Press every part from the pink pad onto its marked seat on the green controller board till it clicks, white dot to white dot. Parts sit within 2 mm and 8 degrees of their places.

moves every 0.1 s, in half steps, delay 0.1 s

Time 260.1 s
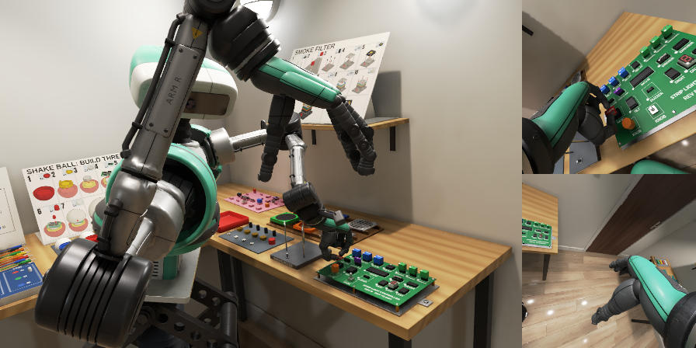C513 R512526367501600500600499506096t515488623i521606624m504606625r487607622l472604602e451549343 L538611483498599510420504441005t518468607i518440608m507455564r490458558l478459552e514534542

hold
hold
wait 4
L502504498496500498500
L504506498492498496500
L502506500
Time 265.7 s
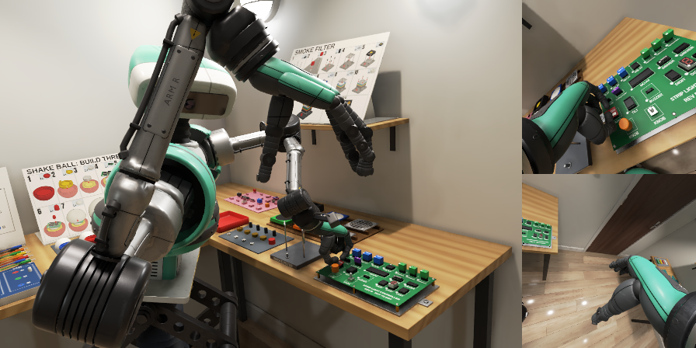C513 R511526367501600500600499506096t515488623i521606624m504606625r487607622l472604602e451549343 L539615484506600504420507440001t518464603i518439608m507457571r490460564l478461558e514535545

L502496502t499507505m499499503
L500492502
L498486502
L498482500m500500501
L500486500500504500500t500498499
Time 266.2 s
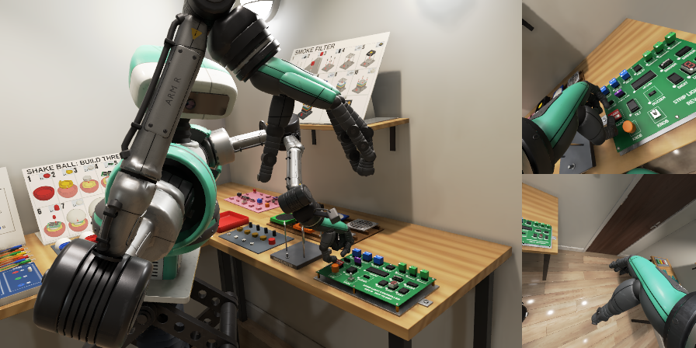C513 R512526367501600500600499506096t515488623i521606624m504606625r487607622l472604602e451549343 L539612484506600504420507440008t517471609i518438608m506456574r490460566l479461559e513534546

L500492500500512500500t500497498
L500494500500522500500e492482514
L500492500500532500500t500497499i500503500
L500490498500542500500t500496499i500505500
L500488498500550500500
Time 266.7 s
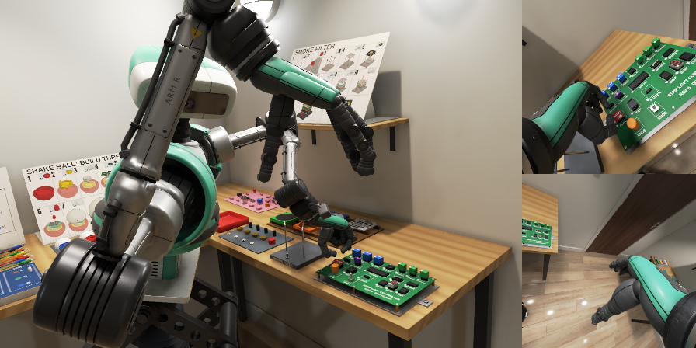C513 R511526367501600500600499506096t515488623i521606624m504606625r487607622l472604602e451549343 L540609484507600503408507462003t517466607i518441608m506456574r490460566l479461559e511530551

L500488498500558500500t500497500e472478554
L500490500500564500500e466480556
L500492498498566500500t500498500e462490560
L502496498498568500500t500501499i500503499e460494560
L502500500500568500500t501499498i501505498m500500498r500500498l500499499
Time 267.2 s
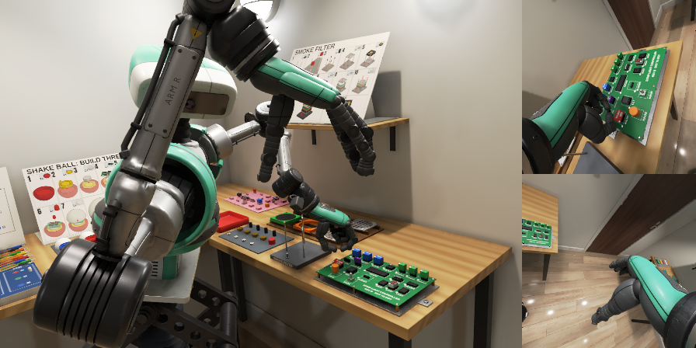C513 R511526367501600500600499506096t515488623i521606624m504606625r487607622l472604602e451549343 L540607483507600499402507520000t517463606i518443608m506457574r490460566l479461559e502526566

L500504500500566500500t500501500i500501500m501500500r500500501l500500501
L502504498498560500500t500498499i500501499m500500499r499500500l500499500e472494530
L502506498498554500500t500499501i500498501m500500501r500500501l500500501
L502506498498546500500e488490508
L502506500498536502500e492504510
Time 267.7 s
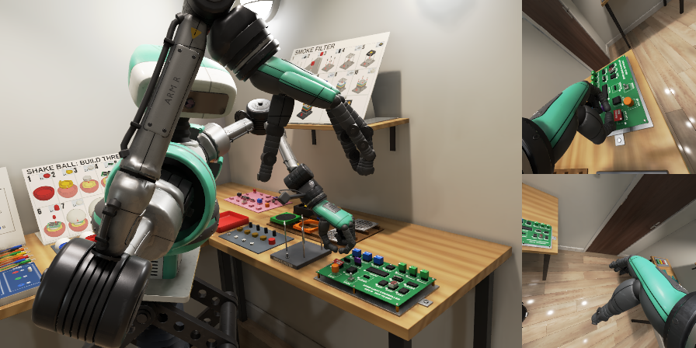C513 R511526367501600500600499506096t515488623i521606624m504606625r487607622l472604602e451549343 L540608483506600496425507565000t518462606i519445608m506457574r490460566l479461559e496524573

L502504500500524502500
L502500500500516500500e498502504
hold
L500500500
hold
